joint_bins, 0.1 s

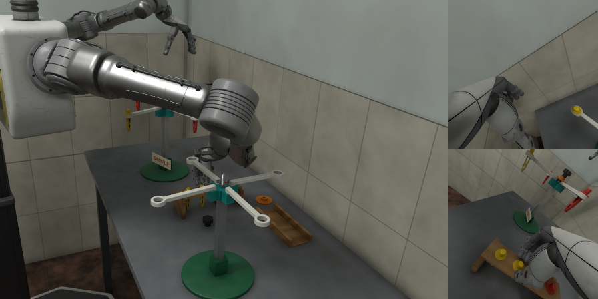R joints 56 74 -91 105 -62 27 115, 469 -226 94, -1 1 -100, 18 98 1, 25, tips 15 30 134, 26 71 135, 7 71 135, -11 44 71. L joints 68 62 -44 119 62 -93 64, 659 230 432, 0 0 -100, -100 0 0, 104, tips 9 10 133, 25 -112 135, 7 -113 135, -11 -113 131. Torso joints 766. Base. Camera -200 -1175 705, 57 72 -39, 80 -60 5

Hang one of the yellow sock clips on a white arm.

129 127 127 128 126 127 130 42 128 128 128 128 128 128 128 127 128 128 128 128 128 128 128 128 128 128 128 255 128 128 128 128 128 128 128 128 128 128 128 128 128 128 128 128
